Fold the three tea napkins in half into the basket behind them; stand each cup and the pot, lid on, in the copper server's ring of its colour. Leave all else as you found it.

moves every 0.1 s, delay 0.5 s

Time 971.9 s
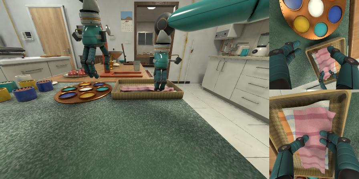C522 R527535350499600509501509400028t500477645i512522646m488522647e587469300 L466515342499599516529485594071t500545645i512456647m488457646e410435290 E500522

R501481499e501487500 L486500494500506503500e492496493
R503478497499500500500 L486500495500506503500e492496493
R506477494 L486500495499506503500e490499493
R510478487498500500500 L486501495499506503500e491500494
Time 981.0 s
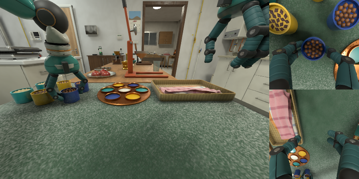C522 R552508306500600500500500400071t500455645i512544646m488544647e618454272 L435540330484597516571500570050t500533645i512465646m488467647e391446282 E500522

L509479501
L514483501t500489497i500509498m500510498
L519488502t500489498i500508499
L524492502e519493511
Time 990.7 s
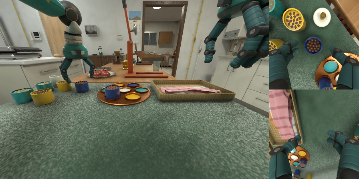C522 R552508306500600500500500400071t500455645i512544646m488544647e618454272 L432532354484597516571500570083t500551645i512450646m488450647e400449289 E500522

L500509500
L500507500
L500504500
hold
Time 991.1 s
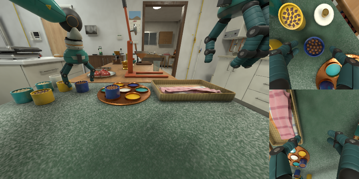C522 R552508306500600500500500400071t500455645i512544646m488544647e618453272 L432537354484597516571500570083t500551645i512450646m488450647e401451290 E500522

hold
hold
Lt500490500i500509500m500508500
Lt500486500i500513500m500511500
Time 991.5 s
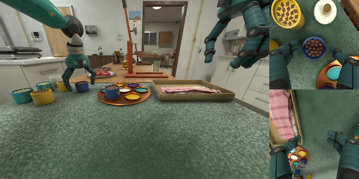C522 R552508306500600500500500400071t500455645i512544646m488544647e618454272 L433540354484597516571500570083t500551645i512450646m488450647e401453290 E500522

Lt500488500i500513500m500511500
Li500511500m500512500
Lt500496500i500505500m500505500
Lt500496500i500504500m500505500
Lt500498500i500501500m500501500
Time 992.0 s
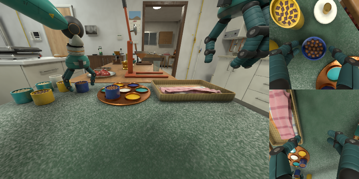C522 R552508306500600500500500400071t500455645i512544646m488544647e618454272 L433541354484597516571500570070t500543646i512457646m488456647e401453290 E500522

Lt500491498i500508499m500508498
Lt500483496i500514498m500513497
Lt500479494i500517496m500516496
Lt500481495m500514497
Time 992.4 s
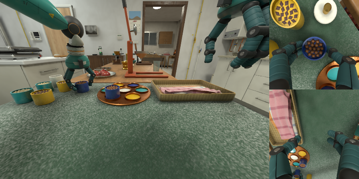C522 R552508306500600500500500400071t500455645i512544646m488544647e618454272 L433541354484597516571500570053t500536646i512465646m488466647e401453290 E500522

L500500500t500480495i500517496m500514497
L500499500t500482496i500516497m500513498
L500497500t500483496i500515497m500512498
L500494500t500484497i500514498
L500490500t500485497m500511498
L500486500i500513498
L500482500t500486497m500510498
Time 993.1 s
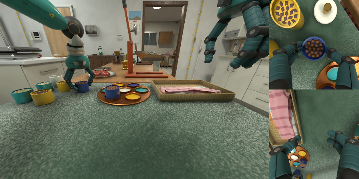C522 R552508306500600500500500400071t500455645i512544646m488544647e618454272 L432541354484597516571500570049t500534645i512467646m488468646e401453290 E500522

L503479501500501500500
L507477502500502500500t500487498i500512498m500509499
L513479503500505500500
L521484505500509500500
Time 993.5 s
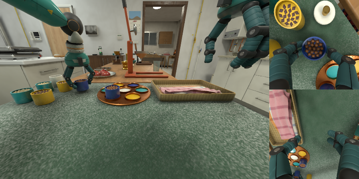C522 R552508306500600500500500400071t500455645i512544646m488544647e618454272 L432537354484597516571500570050t500534645i512467647m488468646e400451289 E500522

L527491506500511501500i500511498
L530495507500512500500t500488498m500508499e520498510
L530498507500512500500t500489498i500510498
L529500507501511500500m500507499
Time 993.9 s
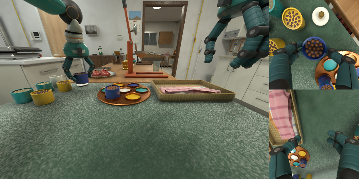C522 R552508306500600500500500400071t500455645i512544646m488544647e618454272 L436527354485598517574500567050t500535645i512467647m488468647e401447289 E500522

L529501507500510500500
L529500507500510500500t500490498i500509498
L530499507501510500500
L530499507501509500500
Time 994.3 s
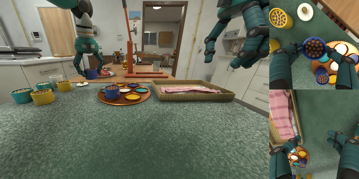C522 R552508306500600500500500400071t500455645i512544646m488544647e618453272 L448524358488597519584500554050t500535645i512467647m488468647e409446292 E500522

L530499507500509500500
L530500507500510500500
L530500508501510500500
L530500507501510500500
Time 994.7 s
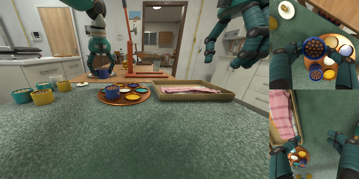C522 R552508306500600500500500400071t500455645i512544646m488544647e618454272 L461525361491597521592500540050t500535645i512467647m488468647e417449296 E500522

L530500507500510500500
L529500507500510500500
L528501507500511499500
L527503507501512500500
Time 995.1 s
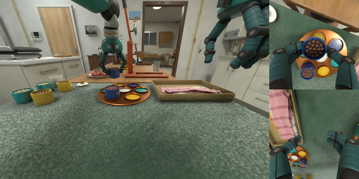C522 R552508306500600500500500400071t500455645i512544646m488544647e618454272 L475525364494597522597500526050t500535645i512467647m488468647e428451299 E500522

L524506506501510500500
L517508504500506500500
L510510502
L505511502
